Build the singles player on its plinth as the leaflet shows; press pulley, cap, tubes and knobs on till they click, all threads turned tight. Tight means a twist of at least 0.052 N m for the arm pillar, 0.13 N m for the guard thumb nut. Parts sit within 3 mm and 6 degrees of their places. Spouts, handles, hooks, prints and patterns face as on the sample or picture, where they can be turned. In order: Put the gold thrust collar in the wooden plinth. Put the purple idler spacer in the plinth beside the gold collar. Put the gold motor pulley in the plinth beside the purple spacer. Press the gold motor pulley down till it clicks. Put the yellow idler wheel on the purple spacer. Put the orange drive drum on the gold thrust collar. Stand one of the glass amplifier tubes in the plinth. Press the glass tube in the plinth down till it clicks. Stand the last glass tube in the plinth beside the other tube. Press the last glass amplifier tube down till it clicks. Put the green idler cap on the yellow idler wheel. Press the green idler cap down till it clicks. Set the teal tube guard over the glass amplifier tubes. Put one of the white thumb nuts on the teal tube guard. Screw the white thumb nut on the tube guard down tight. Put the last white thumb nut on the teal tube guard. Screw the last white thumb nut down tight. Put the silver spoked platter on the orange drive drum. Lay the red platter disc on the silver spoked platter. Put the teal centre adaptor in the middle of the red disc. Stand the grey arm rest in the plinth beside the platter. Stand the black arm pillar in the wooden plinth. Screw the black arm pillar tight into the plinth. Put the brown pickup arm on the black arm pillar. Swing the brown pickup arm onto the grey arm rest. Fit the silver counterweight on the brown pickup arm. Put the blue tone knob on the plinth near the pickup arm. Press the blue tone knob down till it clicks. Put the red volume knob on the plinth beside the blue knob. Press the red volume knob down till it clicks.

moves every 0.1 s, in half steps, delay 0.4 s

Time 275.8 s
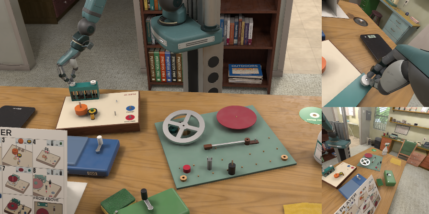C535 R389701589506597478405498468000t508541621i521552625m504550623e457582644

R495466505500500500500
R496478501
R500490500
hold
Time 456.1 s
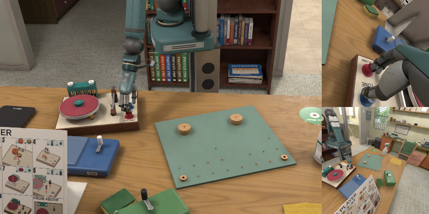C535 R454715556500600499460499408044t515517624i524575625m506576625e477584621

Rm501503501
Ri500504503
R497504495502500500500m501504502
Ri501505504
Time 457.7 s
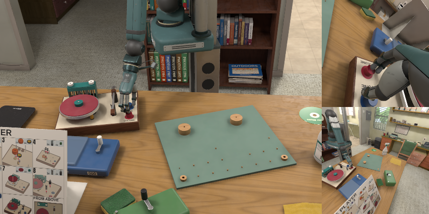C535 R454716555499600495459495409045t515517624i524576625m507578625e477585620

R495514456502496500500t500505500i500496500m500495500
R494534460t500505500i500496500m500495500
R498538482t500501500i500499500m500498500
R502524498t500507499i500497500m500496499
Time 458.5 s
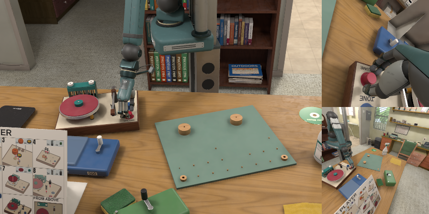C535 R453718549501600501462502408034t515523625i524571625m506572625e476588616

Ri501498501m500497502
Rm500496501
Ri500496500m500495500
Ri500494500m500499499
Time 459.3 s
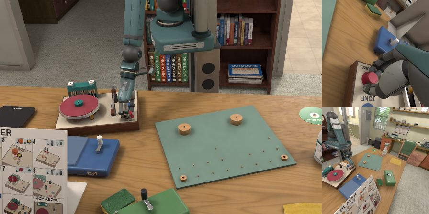C535 R453719548500600501462501408027t515524624i524566625m506566626e476589615

Rt500504499m500496499
hold
hold
hold
hold
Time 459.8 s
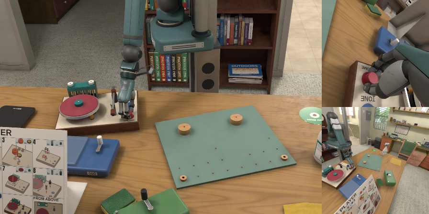C535 R453719548500600501462501408023t516527624i524564625m506565625e476589615

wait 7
R500496500
R500494500
R500494500
hold
hold
hold
Rt500501500m500499500
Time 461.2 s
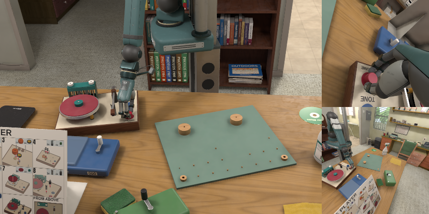C535 R453719548501600501462501408021t516528623i524564625m506565625e476589615

Ri500499500
Rt500499500i500502500m500502500
Rt500497500i500503500m500503500
hold
Rt500499500i500504500m500503500
R500494502
R501474504t500500501
R502454508
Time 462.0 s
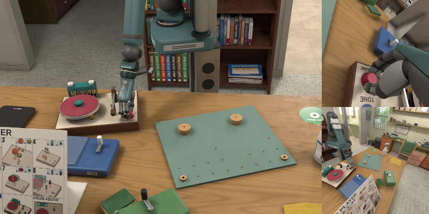C535 R453718548500600501462501408026t515526624i524566625m506567626e476588616

R506440517
R513436532t500491500i500508500m500508500
R519436551t500480500i500520500m500520500
R526436566t500481500
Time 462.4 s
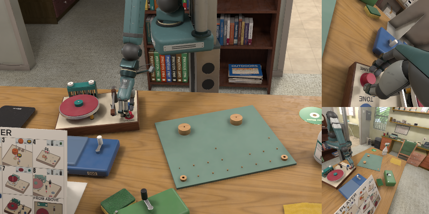C535 R453716548500600501462501408029t515525624i524569625m507569626e477587617

R527436574
R527440574
R527442572
R525448564
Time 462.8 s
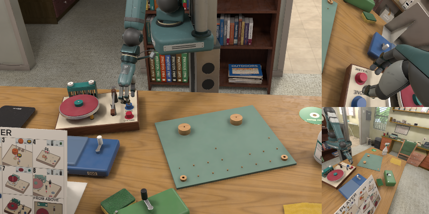C535 R455703555500600501462501408045t515517625i524577626m507577626e481577629

R519460551
R511476533
R505488513
hold
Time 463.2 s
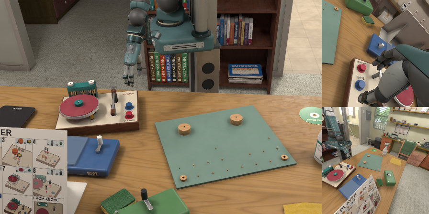C535 R461689571500600500462500408069t515505625i524589625m507589626e490567649

R500500500
R500500500500500500500
hold
hold
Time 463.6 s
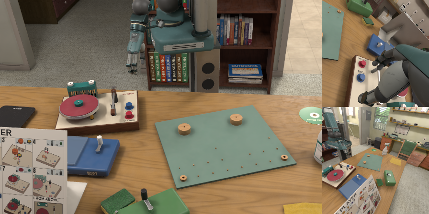C535 R464683579500600501462501408070t515504625i524589625m507589626e494564660

hold
hold
hold
hold
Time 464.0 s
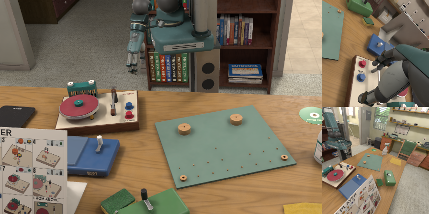C535 R464683579500600501462501408070t515504625i524589625m507589626e494564660

hold
hold
hold
hold
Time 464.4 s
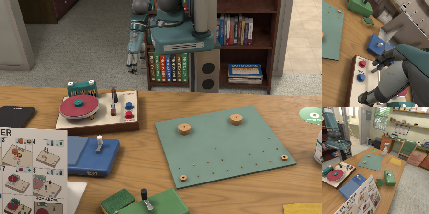C535 R464683579500600501462501408070t515504625i524589625m507589626e494564660

done
